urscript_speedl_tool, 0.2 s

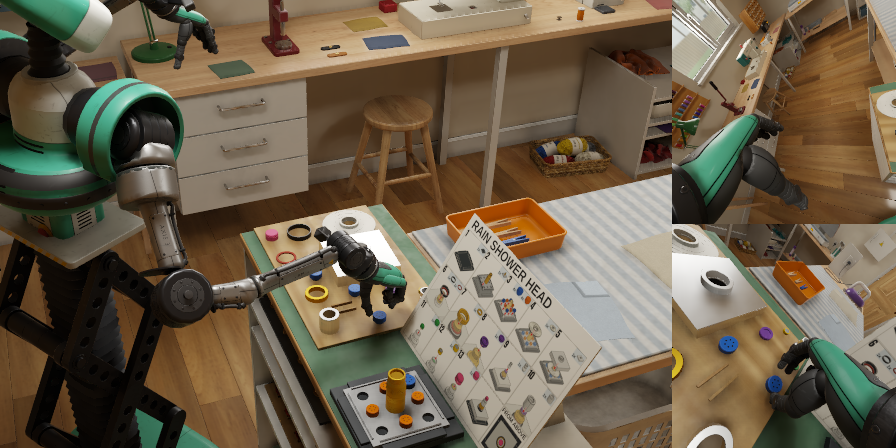R 90 1138 1398, -1 100 -1, 79 1 61, 38, tips 15 21 124, 24 73 125, 6 73 125, -10 40 66, -22 39 60. L -328 784 1880, 0 100 0, -61 0 -79, 96, tips 15 12 123, 21 -106 124, 4 -106 125, -13 -107 122, -28 -104 102. Base. Camera 1189, 0 56 83, 100 0 0

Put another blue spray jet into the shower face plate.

speedl(in_tool([-0.003, -0.001, 0.057, 0.00, 0.00, 0.00]), a=5) # right
rq_move(165) # right
set_thumb([0.001, 0.014, 0.000]) # right
set_index([0.000, -0.008, 0.000]) # right
set_middle([0.000, -0.015, 0.000]) # right
set_ring([0.000, 0.000, 0.000]) # right
set_little([0.000, 0.000, 0.000]) # right
speedl(in_tool([0.000, 0.000, 0.000, 0.00, 0.00, 0.00]), a=5) # left
rq_move(0) # left
set_thumb([0.000, 0.000, 0.000]) # left
set_index([0.000, 0.000, 0.000]) # left
set_middle([0.000, 0.000, 0.000]) # left
set_ring([0.000, 0.000, 0.000]) # left
set_little([0.000, 0.000, 0.000]) # left
set_base([0.000, 0.000, 0.00])
